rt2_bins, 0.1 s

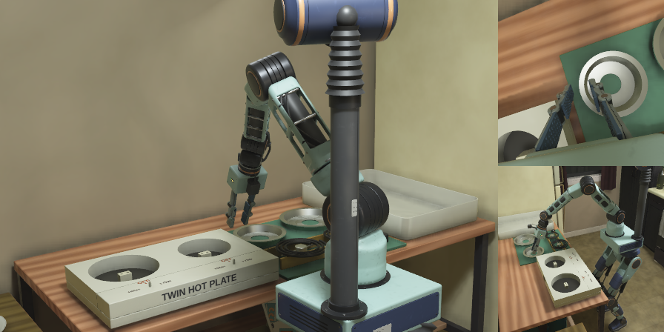R 642 -117 89, 41 -5 -91, -11 -99 1, 36. Base. Camera -1010 1008 741, 79 -56 -24, -58 -81 -3

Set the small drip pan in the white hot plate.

0 129 128 127 128 128 128 189 128 128 128
